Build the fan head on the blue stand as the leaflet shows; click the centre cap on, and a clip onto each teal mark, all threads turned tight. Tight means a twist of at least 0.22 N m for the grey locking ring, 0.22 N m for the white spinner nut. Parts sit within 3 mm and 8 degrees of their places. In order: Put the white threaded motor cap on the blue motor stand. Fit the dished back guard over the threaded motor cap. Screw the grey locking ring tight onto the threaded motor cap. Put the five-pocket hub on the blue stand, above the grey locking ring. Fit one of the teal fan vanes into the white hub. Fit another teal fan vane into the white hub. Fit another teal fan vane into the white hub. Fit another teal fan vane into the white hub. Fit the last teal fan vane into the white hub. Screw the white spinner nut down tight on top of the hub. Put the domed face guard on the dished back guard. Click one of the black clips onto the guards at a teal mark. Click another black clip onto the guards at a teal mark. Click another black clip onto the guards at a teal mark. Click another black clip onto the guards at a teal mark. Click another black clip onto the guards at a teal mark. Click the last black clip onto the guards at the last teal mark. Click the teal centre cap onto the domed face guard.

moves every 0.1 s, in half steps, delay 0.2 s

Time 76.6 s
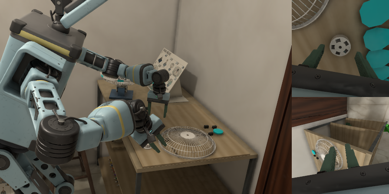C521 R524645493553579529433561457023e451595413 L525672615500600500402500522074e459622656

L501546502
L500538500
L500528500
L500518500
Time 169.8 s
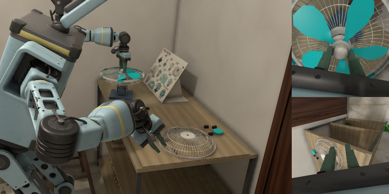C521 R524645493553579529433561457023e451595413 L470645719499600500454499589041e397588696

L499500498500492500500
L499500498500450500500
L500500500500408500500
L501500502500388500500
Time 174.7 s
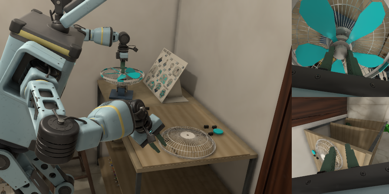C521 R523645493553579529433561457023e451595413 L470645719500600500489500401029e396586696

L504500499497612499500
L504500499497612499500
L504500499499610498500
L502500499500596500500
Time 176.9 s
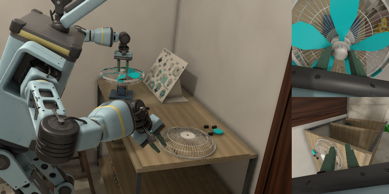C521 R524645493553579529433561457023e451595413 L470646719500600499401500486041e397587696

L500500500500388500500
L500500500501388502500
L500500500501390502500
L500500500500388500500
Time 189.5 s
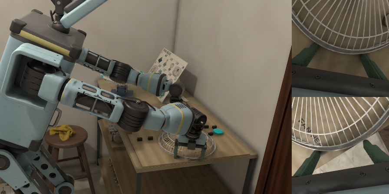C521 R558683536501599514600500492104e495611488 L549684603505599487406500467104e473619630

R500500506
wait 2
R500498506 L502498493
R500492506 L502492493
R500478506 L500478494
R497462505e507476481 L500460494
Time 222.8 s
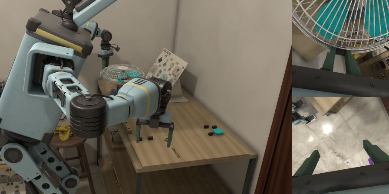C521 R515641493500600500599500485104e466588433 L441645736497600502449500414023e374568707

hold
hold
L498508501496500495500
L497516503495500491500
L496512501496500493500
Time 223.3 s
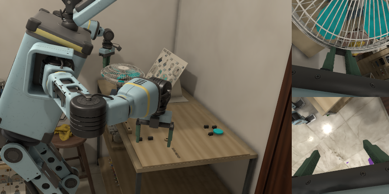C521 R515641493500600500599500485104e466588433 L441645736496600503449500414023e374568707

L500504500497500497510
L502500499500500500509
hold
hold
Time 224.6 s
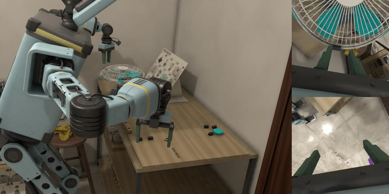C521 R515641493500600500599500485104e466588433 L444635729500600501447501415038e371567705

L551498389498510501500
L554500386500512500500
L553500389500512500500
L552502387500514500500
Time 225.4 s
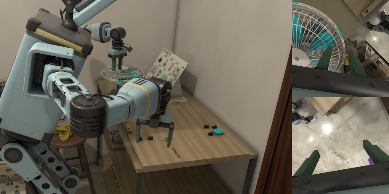C521 R515641493500600500599500485104e466588433 L468634677500600500431500427038e397588712

L550520388500516500500
L551526389500516500500e618550463
L551530389500516500500e613522458
L552532391497514499500e606510452
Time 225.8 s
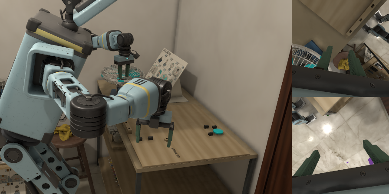C521 R515641493500600500599500485104e466588433 L478638656500600501424500435038e424602707

L552534391497514499500e602510445
L552536391500516500500e600518433
L549534390500516500500e594512426
L549534390499514498500e587504422
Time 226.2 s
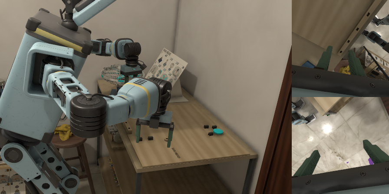C521 R515641493500600500599500485104e466587433 L491646629499600501416500446038e447605694

L552534393499514498500e578508416
L552534393498514501500e570516409
L552534391498514501500
L550534392497514499500
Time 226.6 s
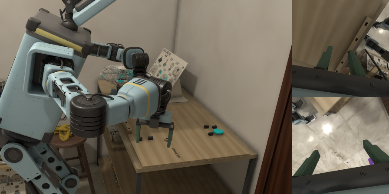C521 R515642493500600500599500485104e466587433 L501653608500600501411500454038e465607675

L550536392497512499500
L550538392499510498500
L548540394499510498500
L542548409497510499500
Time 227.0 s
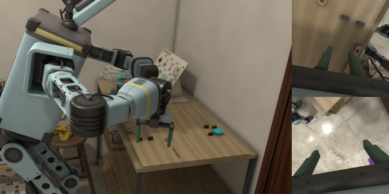C521 R515641493500600500599500485104e466587433 L513661581500600501407500463038e476610652

L534554428497508499500
L521550460
L508540487e498510480
L502524499
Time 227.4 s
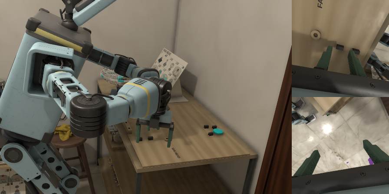C521 R515642493500600500599500485104e466587433 L519672568500600500405500467038e478613634

L501508502
L501502502500502500500
hold
L500500500
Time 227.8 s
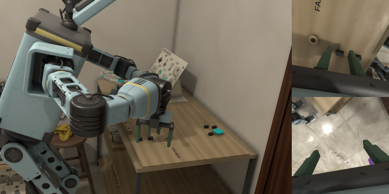C521 R515642493500600500599500485104e466587433 L519674568500600500405500468038e478614633

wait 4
L501502502
hold
L500500500
hold
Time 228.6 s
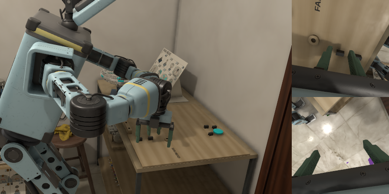C521 R515641493500600500599500485104e466587433 L519674569500600500405500468038e478614634

L495502506
L491508518500504500500
L489516525500508500500
L487520525500508500500
L490522516500506500500
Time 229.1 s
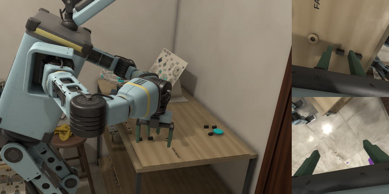C521 R515641493500600500599500485104e466587433 L518676572501600500404501471038e477615637

L496526508
L499524503
L500518500
L500510500
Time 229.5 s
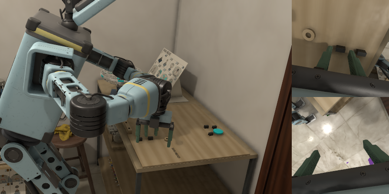C521 R515641493500600500599500485104e466587433 L516680574501600500404501474038e475618639

hold
L500500500
L499500498500500500462
hold
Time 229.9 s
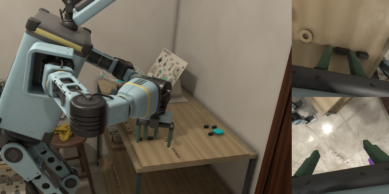C521 R515641493500600500599500485104e466587433 L516682574501600500404501474038e475618639

L500500500
hold
hold
hold
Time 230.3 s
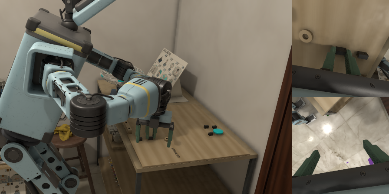C521 R515641493500600500599500485104e466587433 L516682574501600500404501474023e475618639

L500478500
L499452504
L497432516
L492426534501502502500
L483432564501504502500e498466572
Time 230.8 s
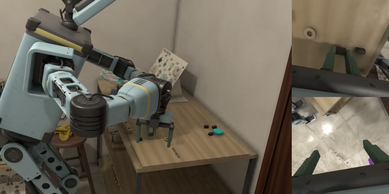C521 R515642493500600500599500485104e466587433 L516673575501600500404501473023e476615642

L477442593500504500500e485470597
L474454609501504502500e471476606
L471460612499504503500e461478603
L471462614501504502500
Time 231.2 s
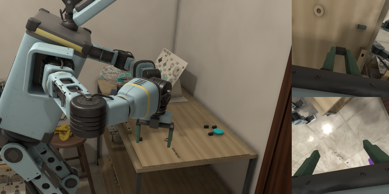C521 R515641493500600501599500485104e466587433 L511659596501600500403501477023e473608661

L472462616501506502500
L472462616501506502500
L470464617501506502500
L471462614500506500500
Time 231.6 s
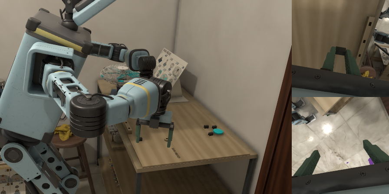C521 R515642493500600501599500485104e466587433 L505652618500600500402500480023e461603682

L471462614500506500500
L471462614501506502500e422464567
L471462614501504502500
L471464614500504500500
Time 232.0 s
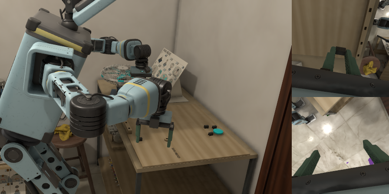C521 R515642493500600500599500485104e466587433 L498643644500600500401500485023e444597698

L471464614500506500500
L472470616501506502500
L472478618500506500500
L470486618500506500500
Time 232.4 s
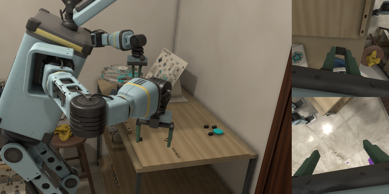C521 R515641493500600501599500485104e466588433 L491635672500600499401500489023e426591708

L469490619502506499500
L469496619502506499500
L471500620500506500500
L471500620
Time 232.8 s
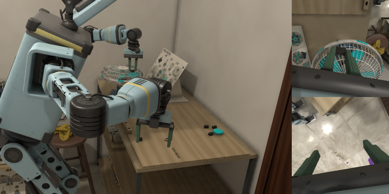C521 R515641493500600500599500485104e466588433 L485633695501600500400501493023e410588712

L471500620502504499500
L470500618502506499500
L470500618500506500500
L470502618500504500500e496492501
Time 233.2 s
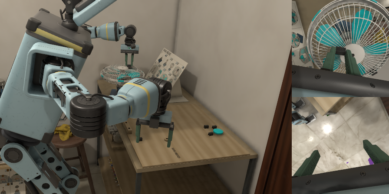C521 R515641493500600500599500485104e466588433 L478633722500600499400500497023e402586712

L472504618502504499500e506494500
L476508602e515502500
L480518582503502501500e518506498
L489526550503502501500e515504500
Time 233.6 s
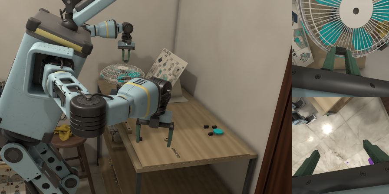C521 R515641493500600500599500485104e466587433 L472634746501600499400501500023e403586712

L498530520
L501520504
hold
L502500499
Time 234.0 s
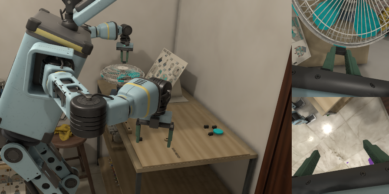C521 R515641493500600500599500485104e466588433 L470639753500600500400500501023e405587712

hold
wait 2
L500512500
L503524501
L503526501500498500500
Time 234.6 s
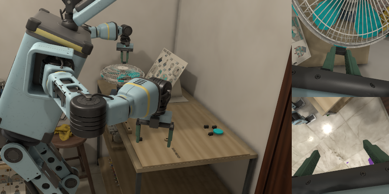C521 R515641493500600500599500485104e466587433 L470640753500600500400500501023e405587712

L500520500
L500516500
L500514500
L500512500
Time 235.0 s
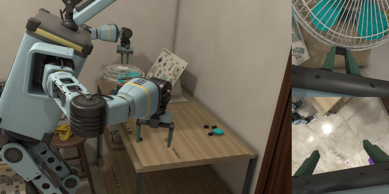C521 R515641493500600500599500485104e466588433 L470645753500600500400500500023e405588712

L500512500498500501500
L501516502490500501500
L501522504484500501500
L502524506481502500500
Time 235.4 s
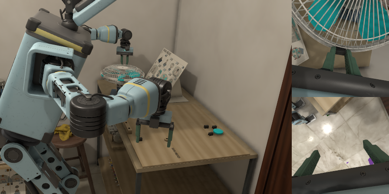C521 R515641493500600500599500485104e466588433 L470647754500600499400500500023e407589712

L502526506481502500500
L501528502488500502500
L500534500
L500536500499500503500
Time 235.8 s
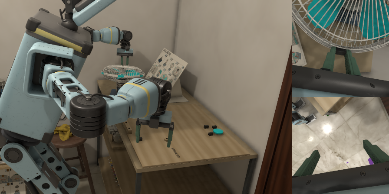C521 R515642493500600501599500485104e466587433 L471649755501599486400501500023e414591711

hold
hold
hold
L500520500501502504500
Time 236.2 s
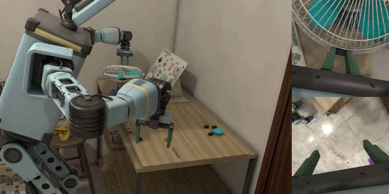C521 R515642492500600501599500485104e466588433 L471650755501599485400501499023e414591711

L499508498503502503500
L498496494511502503500
L498486488520500502500
L498478486521500500500
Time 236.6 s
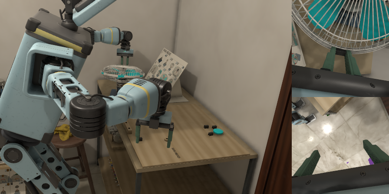C521 R515642493500600500599500485104e466588433 L471650755500599487400500500023e411591711

L498480488517500501500
L500490494511500501500
hold
hold
